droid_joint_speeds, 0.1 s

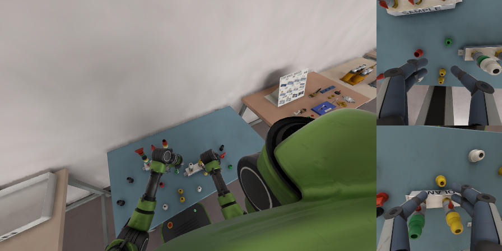R joints 9 -24 113 -32 -81 -104, 309 -299 902, -2 12 -99, -13 98 13, 46, tips 0 -32 145, 12 31 146, -12 31 146. L joints -39 3 102 28 -87 123, 384 -69 977, 2 13 -99, -15 -98 -13, 45, tips 0 31 146, 12 -30 147, -12 -31 147. Torso joints 790. Base. Camera 99 -33 1788, 55 -26 -79, -43 -90 0

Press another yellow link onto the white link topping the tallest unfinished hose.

[-0.07, 0.03, -0.25, -0.01, 0.21, 0.10, 0.64, 0.000, 0.000, 0.000, 0.000, 0.000, 0.000, 0.000, 0.000, 0.000, 0.51, -0.33, 0.19, 0.12, -0.12, -0.51, 0.64, 0.000, 0.000, 0.000, 0.000, 0.000, 0.000, 0.000, 0.000, 0.000, 0.000, 0.000, 0.000, 0.00]
